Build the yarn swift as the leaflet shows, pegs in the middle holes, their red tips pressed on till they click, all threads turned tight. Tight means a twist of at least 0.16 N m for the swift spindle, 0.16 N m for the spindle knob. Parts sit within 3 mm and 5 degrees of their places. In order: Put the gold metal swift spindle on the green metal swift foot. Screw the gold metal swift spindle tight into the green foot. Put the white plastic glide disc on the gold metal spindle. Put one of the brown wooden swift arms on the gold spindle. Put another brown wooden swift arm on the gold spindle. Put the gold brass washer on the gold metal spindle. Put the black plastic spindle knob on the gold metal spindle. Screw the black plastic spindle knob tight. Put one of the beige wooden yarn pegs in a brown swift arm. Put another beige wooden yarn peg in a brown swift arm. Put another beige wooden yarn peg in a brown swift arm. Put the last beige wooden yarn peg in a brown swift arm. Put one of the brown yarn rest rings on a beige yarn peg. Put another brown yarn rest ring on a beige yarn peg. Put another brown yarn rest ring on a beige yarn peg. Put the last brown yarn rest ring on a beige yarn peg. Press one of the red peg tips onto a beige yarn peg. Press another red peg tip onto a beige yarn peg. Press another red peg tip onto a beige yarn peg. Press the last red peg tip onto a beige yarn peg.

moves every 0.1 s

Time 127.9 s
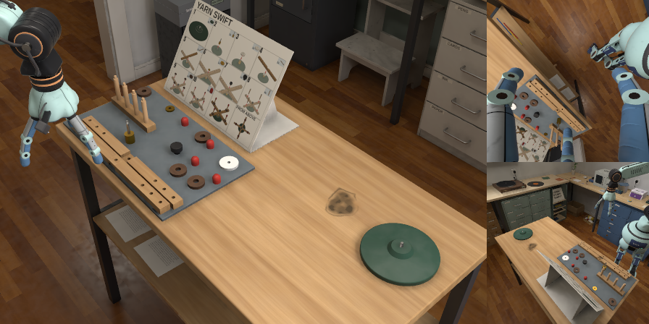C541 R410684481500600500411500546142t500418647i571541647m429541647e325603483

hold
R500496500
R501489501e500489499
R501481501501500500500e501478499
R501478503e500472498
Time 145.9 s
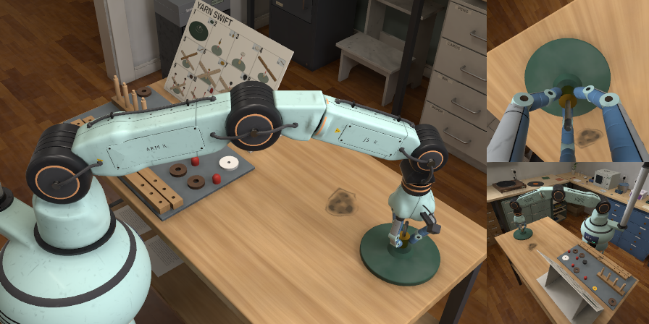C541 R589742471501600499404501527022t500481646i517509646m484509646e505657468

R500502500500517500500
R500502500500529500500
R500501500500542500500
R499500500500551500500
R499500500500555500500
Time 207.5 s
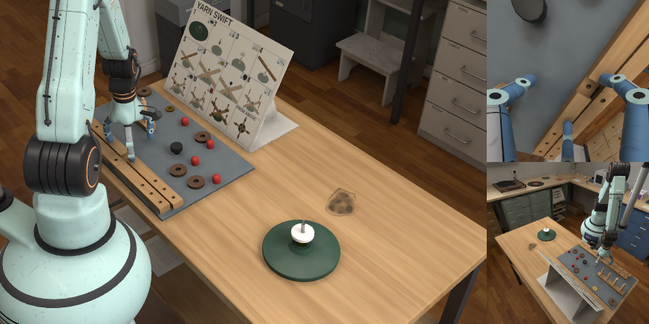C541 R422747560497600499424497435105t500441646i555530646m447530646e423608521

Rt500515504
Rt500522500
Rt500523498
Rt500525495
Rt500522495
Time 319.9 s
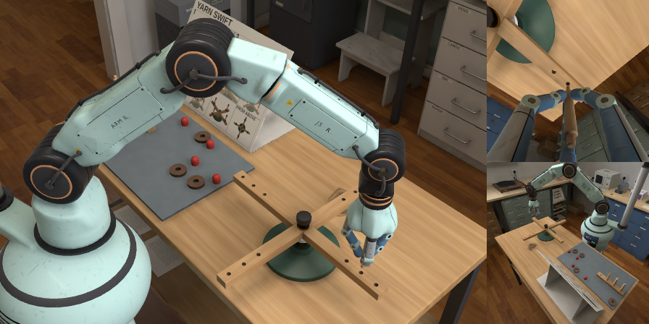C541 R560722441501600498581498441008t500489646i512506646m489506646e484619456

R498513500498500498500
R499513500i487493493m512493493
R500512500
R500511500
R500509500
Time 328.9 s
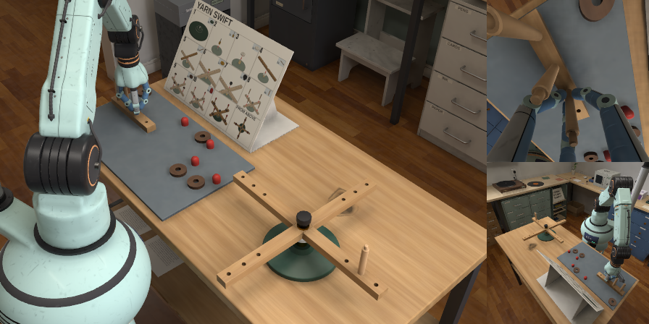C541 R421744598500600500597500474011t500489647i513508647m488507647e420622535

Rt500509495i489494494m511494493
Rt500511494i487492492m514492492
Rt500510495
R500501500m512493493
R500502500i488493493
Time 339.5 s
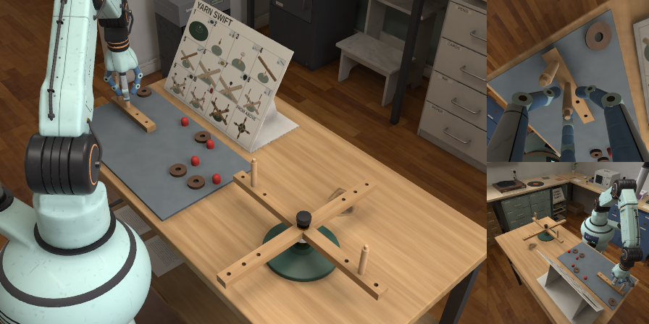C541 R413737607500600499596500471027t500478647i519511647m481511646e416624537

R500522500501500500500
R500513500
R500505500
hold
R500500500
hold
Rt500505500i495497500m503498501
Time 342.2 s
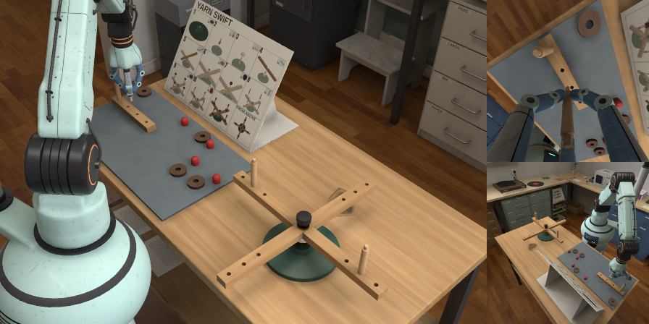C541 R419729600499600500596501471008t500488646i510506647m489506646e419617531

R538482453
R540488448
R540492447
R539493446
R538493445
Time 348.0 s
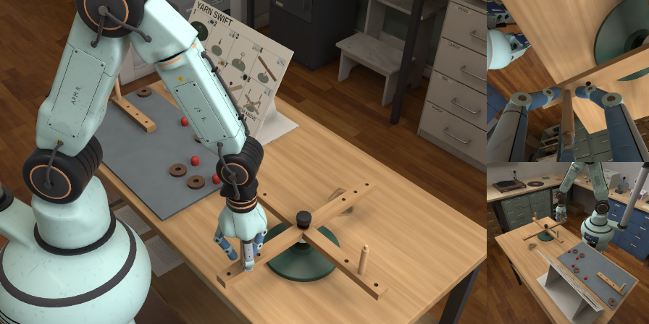C541 R501730446503600496596496471028t500478646i519511647m481511646e452596462

R500493500
R500483500
R500469500
R500458500
R499457504
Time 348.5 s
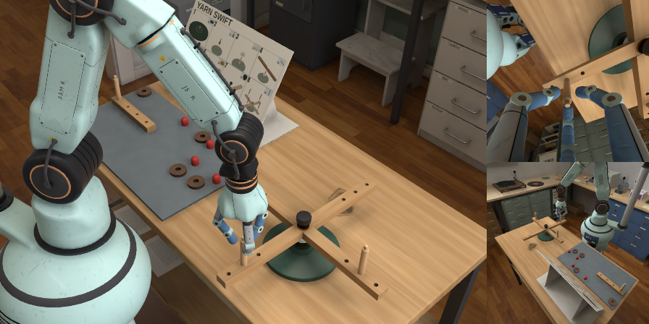C541 R501715446503600496596496471028t500478646i519511647m481511646e442592464

R497463512
R493473530
R489482548
R485491559
R483498563
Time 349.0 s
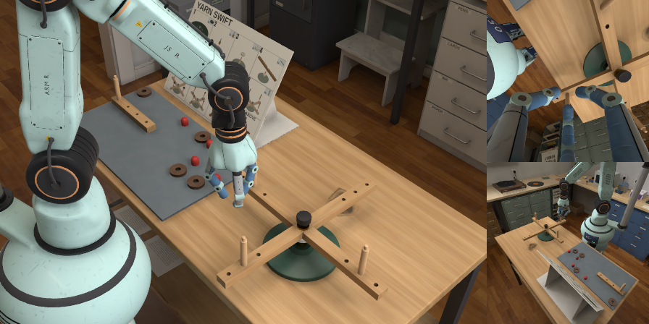C541 R496704465503600495596496471028t500478646i519511647m481511646e425588469

R481502564
R479503564502500501500
R478504565
R477504563
R475504563
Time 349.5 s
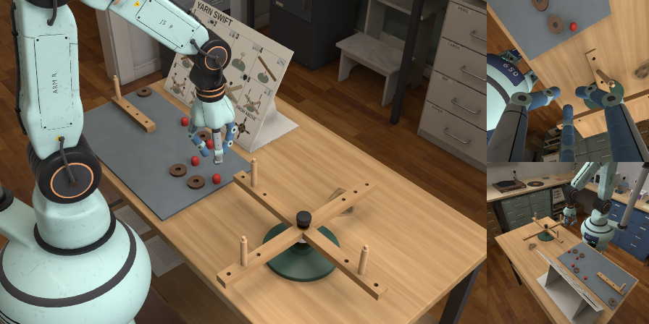C541 R483705503503600496596496471028t500478646i519511647m481511646e423588471

R473505563
R472505562
R471504561502500502500
R470504561
R468505560
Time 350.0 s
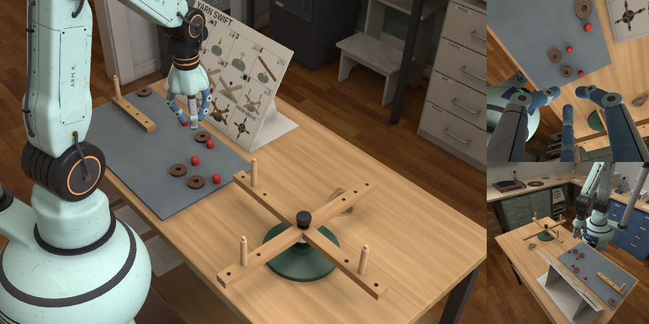C541 R467707537502600496596497471028t500478646i519511647m481511646e427590481

R467505559502500501500
R465504559
R463504559
R463505557
R462505556502500501500
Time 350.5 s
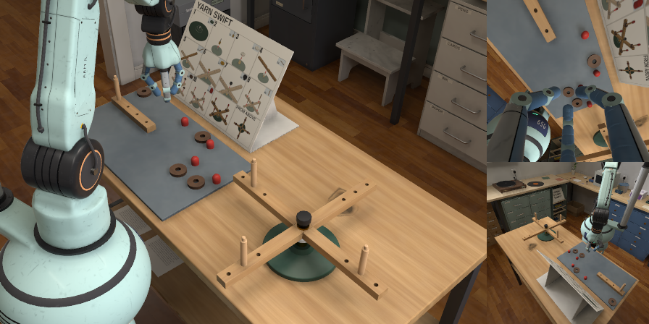C541 R449709565502600497596498470028t500478646i519511647m481511646e428596499

R460505556
R458505554
R457505554
R456505553
R455506552
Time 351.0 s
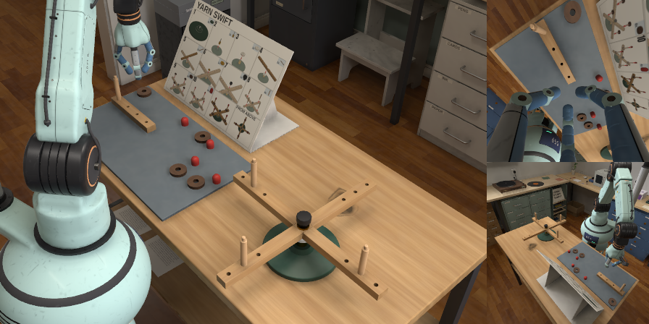C541 R424711597501600498596498470028t500478646i519511647m481511646e422607519

R456510549502500502500
R458514545
R466519535
R475523525
R486520514
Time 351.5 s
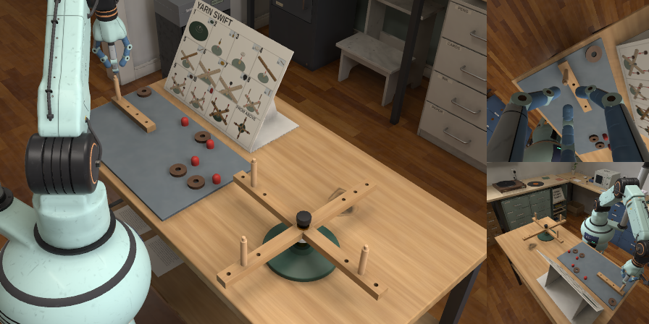C541 R406718615500600499596500470028t500478646i519511647m481511646e413623536

R494514506
R498508502
hold
hold
R501501500
hold
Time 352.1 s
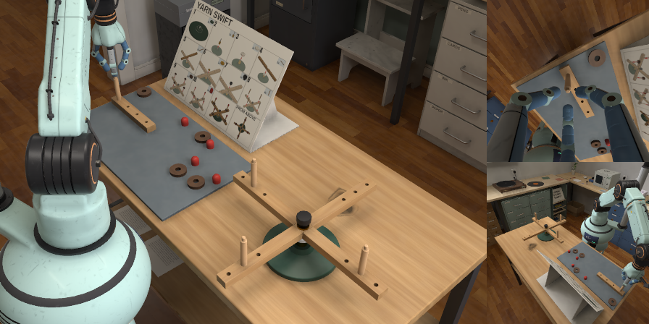C541 R405722617499600500596500471028t500478646i519511647m481511646e412625538

hold
hold
R500506500
R500514500
R500526500
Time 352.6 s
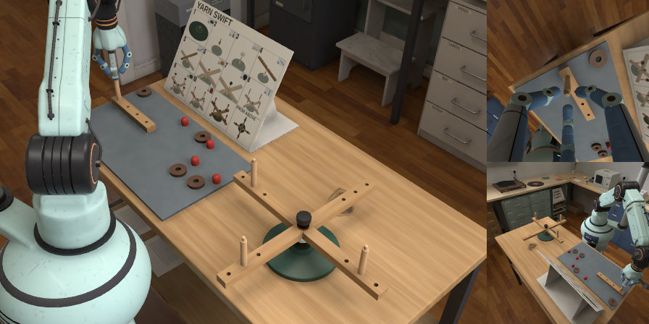C541 R405727617499600500596501471028t500478646i519511647m481511646e412626539

R499536499
R499537499
R500531500
R500521500
R500513500
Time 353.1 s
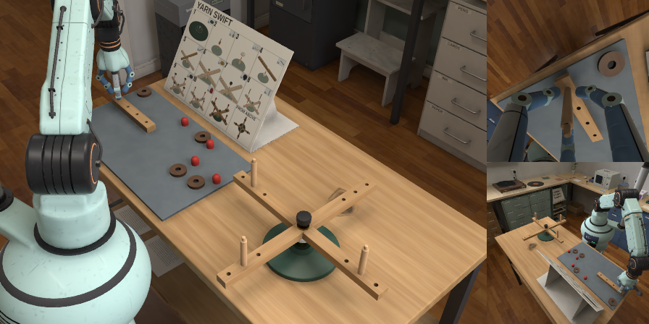C541 R405743617499600499596500470028t500478646i519511647m481511646e412634544

R500506500
hold
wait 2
R500500500t500504500i496497500m504498500
hold
Rt500504500i496497500m504498500
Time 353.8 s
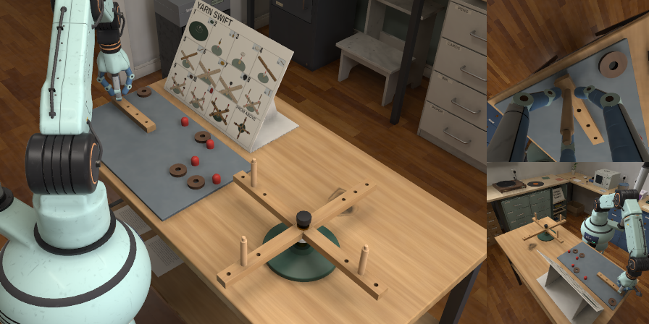C541 R405744617499600500596501471024t500480646i517510647m483510646e412634544

Rt500504500i495497500m504497500
Rt500504500i495498500m504497500
Rt500504500i495497500m504497500
Rt500504500i495497500m504498500
Rt500501500i499499499m501500500
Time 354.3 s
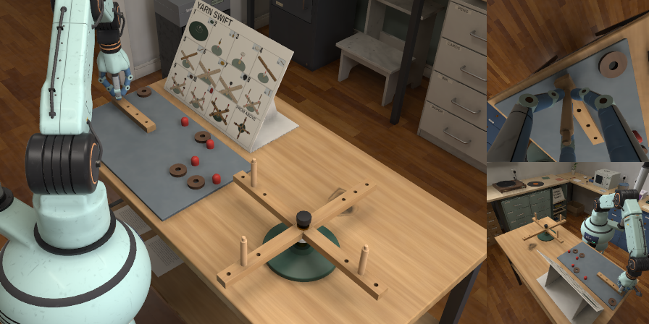C541 R405744617499600500596501471011t500486647i511507648m488507647e412634544

Rt500504498i494497496m506497497
Rt500508496i489494493m511494494
Rt500511494i486492491m514492491
Rt500510495
hold
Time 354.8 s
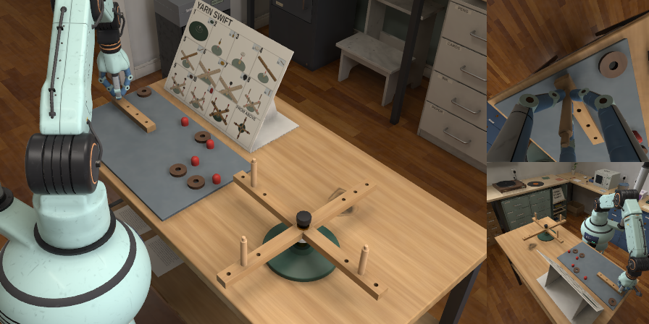C541 R405744617499600500596501471008t500487646i510506646m490506646e412634544

R500502500
hold
hold
R500493500
R501485499
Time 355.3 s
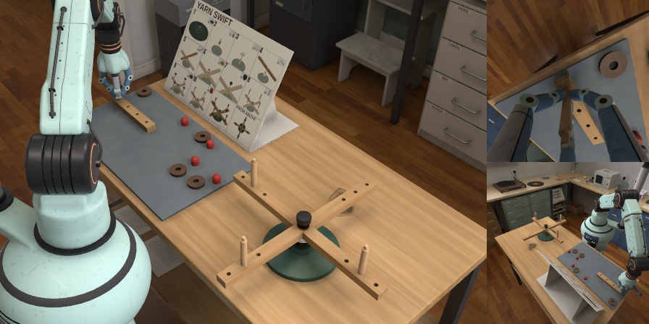C541 R405743617499600500596501471008t500487646i510506646m490506646e412634544

R504474497
R510467492
R525468482
R540474471
R549483464
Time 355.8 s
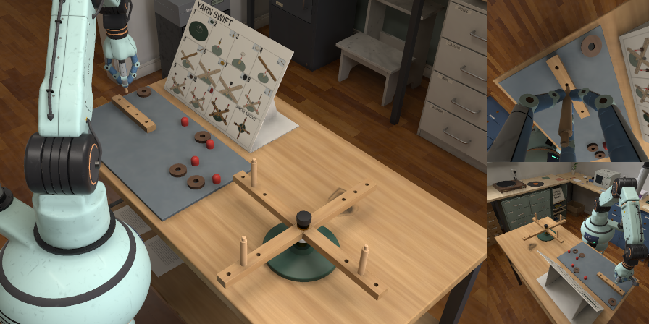C541 R413729611499600500596501471008t500487646i510506646m490506646e418621534

R553489462
R554492461i487493493m512492493
R555493460
R554494460
R554495461
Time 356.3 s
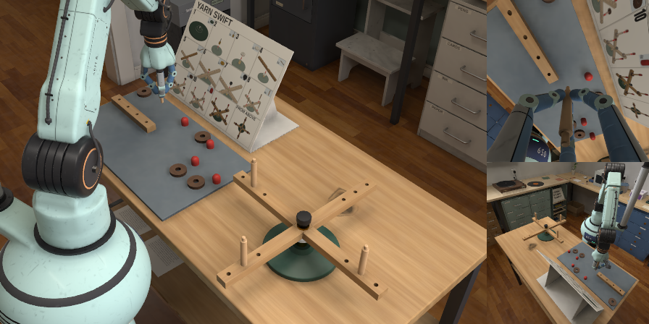C541 R445723588499600501596501471008t500487646i510506646m489506646e431609520

R553495461
R554494460
R555493461
R555494461
R555495460
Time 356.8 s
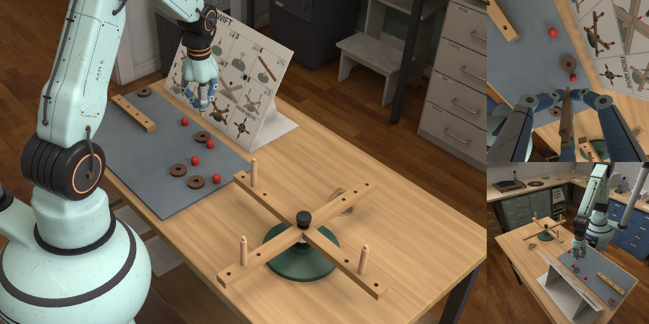C541 R475720566499600500596501471008t500487646i510506646m489506646e441603507

R554494461
R554494461
R555494461
R555494461
R555495461
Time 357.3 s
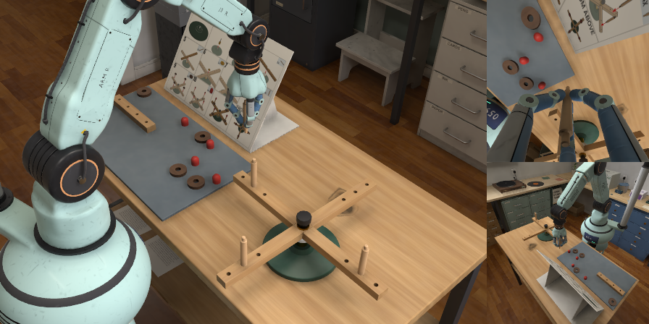C541 R504717545499600500596501471008t500487646i510506646m489506646e452603498

R555495460
R554495461
R554494462
R554494461
R555495460
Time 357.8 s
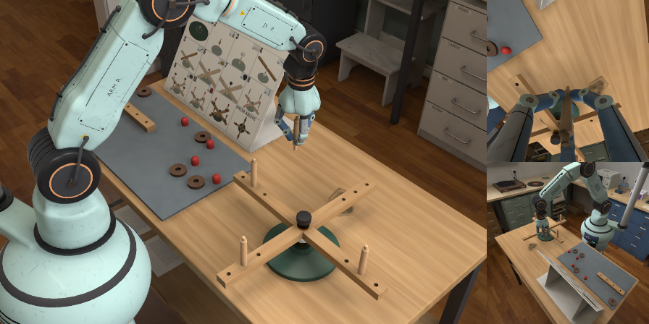C541 R534713523499600500596501471008t500487646i510506646m489506646e466609491

R555496461
R553499462
R550503464
R540511471
R529517479
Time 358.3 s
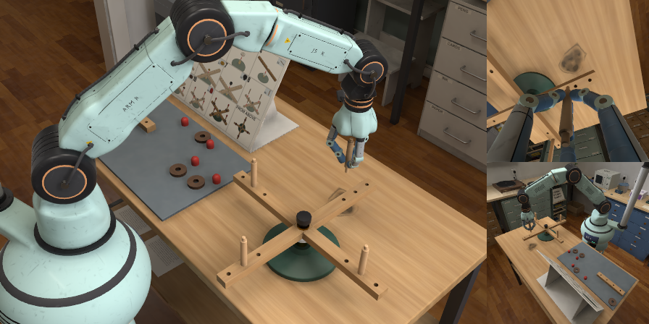C541 R562714503499600500596501471008t500487646i510506646m489506646e483622484

R516516488
R506512496
R501507499
R500503500
hold
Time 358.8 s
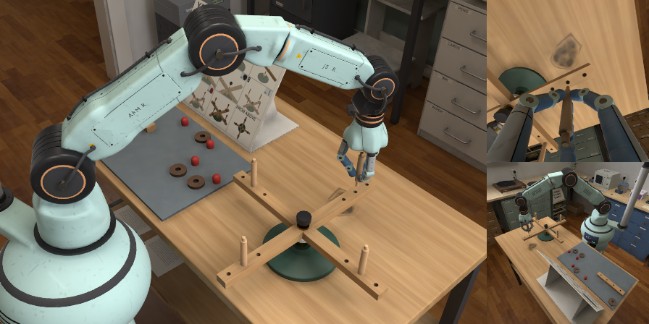C541 R566720500500600499596500471008t500487646i510506646m489506646e487626483

hold
hold
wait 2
R500506501499500501500
R500511502
R500513502499500501500
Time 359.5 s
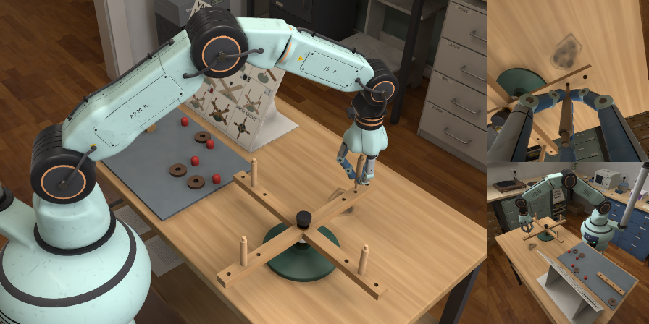C541 R566722500499600498596500471008t500487646i510506646m489506646e488628483

R499513501
R500512500
R500511500
R500510500
R500508501t500510494i488493493
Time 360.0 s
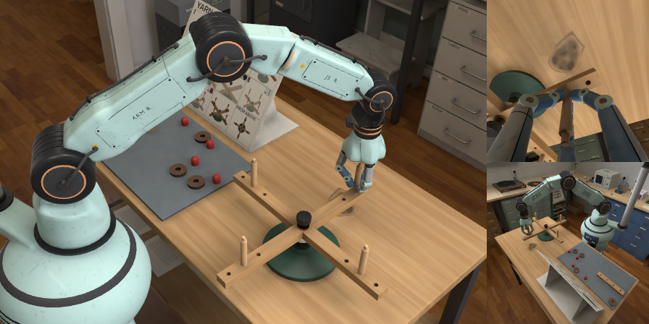C541 R566729501498600498596501471008t500487646i510506646m489506646e490631484

R500504500
R500501500
R500500500
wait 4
Rt500505498i494496497m506495497
Rt500500501i499500500m501500500
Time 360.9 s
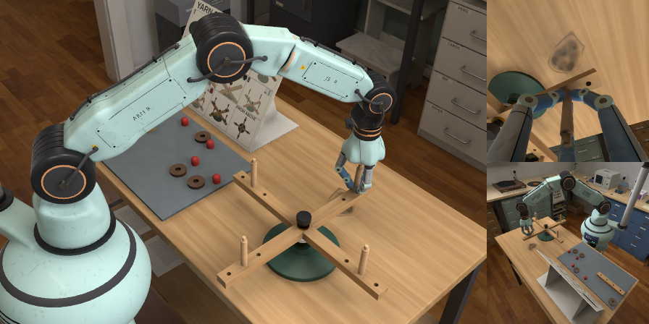C541 R566730501498600498596501471009t500487646i510506646m489506646e490631484

Rt500498500i502501500m498501500
Rt500496500i504502500m497502500
Rt500493499i508505499m493504499
Rt500493500i507504500m493504500
Rt500497500m495503500
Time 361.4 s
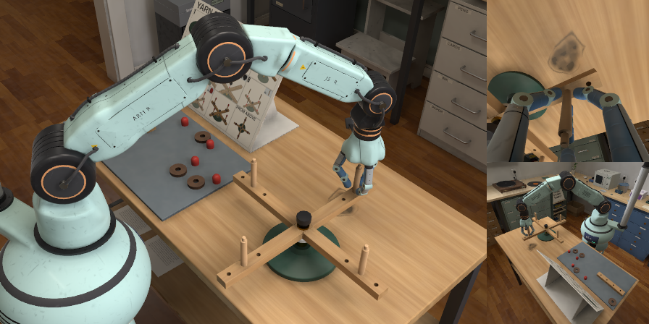C541 R566730501498600498596501471024t500479646i517510646m483509646e490631484

Rt500499501
hold
hold
hold
R500493500t500488500i510506500m490506500
R500483500t500485500i513508500m487508500
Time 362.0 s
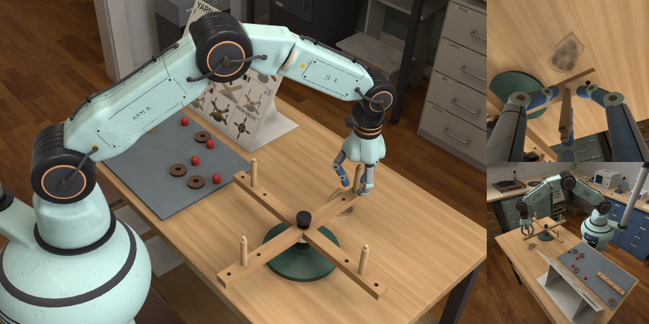C541 R566728501499600498596501471039t500472647i523513646m476513646e490631484

R500468500
R499458500
R496458503
R491466508500501500500
R477479518500503500500
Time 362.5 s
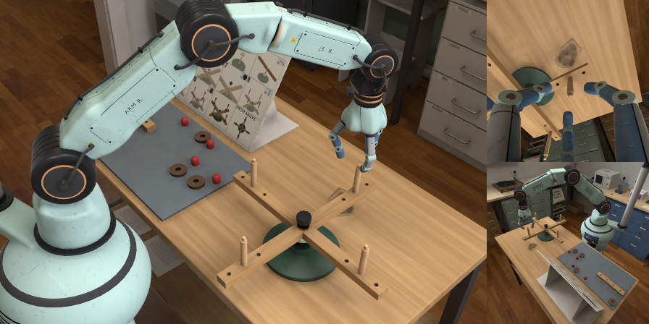C541 R563708503499600498595500469057t500463647i532519646m468519646e484622483

R463490529500505501500
R453501537500507501500
R449509540500509500500
R448513540500510500500
R448514541501510500500
